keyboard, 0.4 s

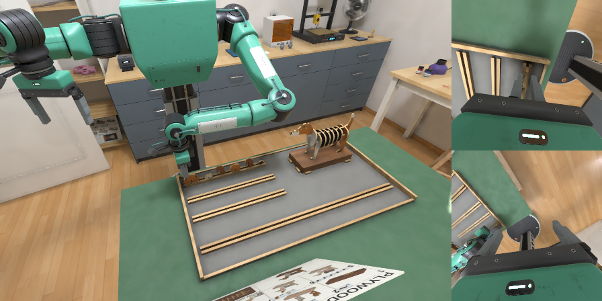R -427 297 503, 0 100 1, -100 0 7, 110. L -176 605 606, 0 100 0, -33 0 94, 17. Base. Camera 687, -2 64 77, 100 3 0

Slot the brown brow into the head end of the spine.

L> f3
